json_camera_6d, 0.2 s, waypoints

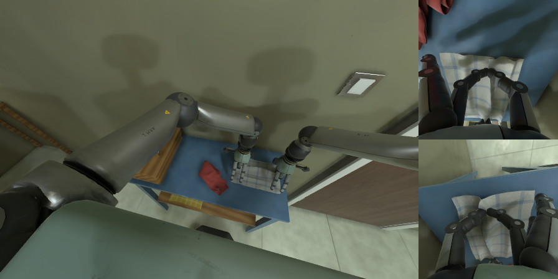R 361 182 743, 0 62 79, -29 75 -59, 0, tips 0 -13 144, 23 86 141, 0 4 144, -23 87 141. L 165 139 777, 0 62 78, 28 -75 59, 0, tips 0 6 143, 23 -93 137, 0 -4 146, -23 -93 137. Base. Camera 729, 0 -62 -79
{"right": {"position": [0.361, 0.182, 0.743], "rotation": [0.958, 0.226, -0.179, -0.288, 0.753, -0.592], "gripper": 0.000, "thumb": [0.000, -0.013, 0.144], "index": [0.023, 0.086, 0.141], "middle": [0.000, 0.004, 0.144], "ring": [-0.023, 0.087, 0.141]}, "left": {"position": [0.165, 0.139, 0.777], "rotation": [-0.960, -0.218, 0.175, 0.279, -0.754, 0.594], "gripper": 0.000, "thumb": [0.000, 0.006, 0.143], "index": [0.023, -0.093, 0.137], "middle": [0.000, -0.004, 0.146], "ring": [-0.023, -0.093, 0.137]}, "base": [0.000, 0.000, 0.000]}

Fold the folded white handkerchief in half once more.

{"right": {"position": [0.361, 0.168, 0.723], "rotation": [0.957, 0.226, -0.180, -0.289, 0.751, -0.593], "gripper": 0.000, "thumb": [0.000, 0.011, 0.132], "index": [0.023, 0.078, 0.145], "middle": [0.000, -0.025, 0.125], "ring": [-0.023, 0.083, 0.143]}, "left": {"position": [0.164, 0.124, 0.757], "rotation": [-0.960, -0.218, 0.175, 0.279, -0.752, 0.597], "gripper": 0.000, "thumb": [0.000, -0.015, 0.131], "index": [0.023, -0.087, 0.141], "middle": [0.000, 0.029, 0.123], "ring": [-0.023, -0.089, 0.140]}, "base": [0.000, 0.000, 0.000]}
